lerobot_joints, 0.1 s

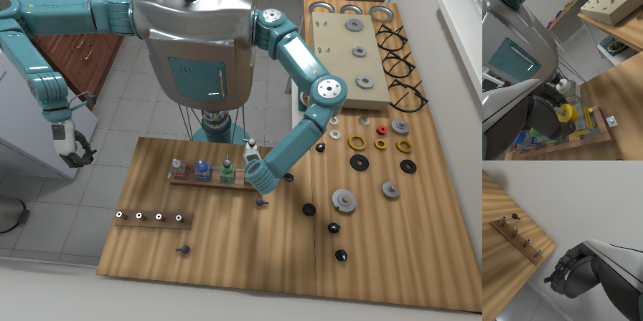R joints 126 66 -119 119 70 -58 54, 500 -286 228, 0 0 -100, 99 11 0, 19, tips 15 29 124, 24 63 125, 6 64 125. L joints 97 40 -104 80 125 -95 -122, 437 235 130, 0 -2 -100, 93 36 0, 32, tips 15 -25 124, 24 -71 125, 6 -71 125. Torso joints 314. Base. Camera 765 232 893, -42 -5 -90, -12 99 1
{"right_j1.pos": 126.0, "right_j2.pos": 66.0, "right_j3.pos": -118.5, "right_j4.pos": 119.4, "right_j5.pos": 70.0, "right_j6.pos": -58.1, "right_j7.pos": 54.0, "right_grip.pos": 20, "right_thumb_x.pos": 15.4, "right_thumb_y.pos": 29.1, "right_thumb_z.pos": 123.8, "right_index_x.pos": 23.9, "right_index_y.pos": 62.9, "right_index_z.pos": 125.3, "right_middle_x.pos": 6.4, "right_middle_y.pos": 64.1, "right_middle_z.pos": 125.3, "left_j1.pos": 97.3, "left_j2.pos": 40.1, "left_j3.pos": -103.9, "left_j4.pos": 80.1, "left_j5.pos": 125.2, "left_j6.pos": -95.1, "left_j7.pos": -121.8, "left_grip.pos": 33, "left_thumb_x.pos": 15.3, "left_thumb_y.pos": -24.5, "left_thumb_z.pos": 123.8, "left_index_x.pos": 24.0, "left_index_y.pos": -71.2, "left_index_z.pos": 125.0, "left_middle_x.pos": 6.2, "left_middle_y.pos": -71.3, "left_middle_z.pos": 124.7, "t1.pos": 314.5, "forward.pos": 0.0, "left.pos": 0.0, "turn_left.pos": 0.0}

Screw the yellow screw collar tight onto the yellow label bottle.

{"right_j1.pos": 126.3, "right_j2.pos": 66.1, "right_j3.pos": -118.4, "right_j4.pos": 119.4, "right_j5.pos": 70.2, "right_j6.pos": -58.2, "right_j7.pos": 53.9, "right_grip.pos": 5, "right_thumb_x.pos": 16.5, "right_thumb_y.pos": 45.4, "right_thumb_z.pos": 118.9, "right_index_x.pos": 22.3, "right_index_y.pos": 54.2, "right_index_z.pos": 122.5, "right_middle_x.pos": 6.1, "right_middle_y.pos": 55.9, "right_middle_z.pos": 122.1, "left_j1.pos": 98.5, "left_j2.pos": 35.5, "left_j3.pos": -105.6, "left_j4.pos": 79.3, "left_j5.pos": 121.0, "left_j6.pos": -101.6, "left_j7.pos": -134.0, "left_grip.pos": 18, "left_thumb_x.pos": 16.8, "left_thumb_y.pos": -42.2, "left_thumb_z.pos": 119.2, "left_index_x.pos": 22.6, "left_index_y.pos": -61.9, "left_index_z.pos": 123.0, "left_middle_x.pos": 6.1, "left_middle_y.pos": -63.5, "left_middle_z.pos": 122.5, "t1.pos": 312.8, "forward.pos": -0.2, "left.pos": 0.0, "turn_left.pos": 0.0}
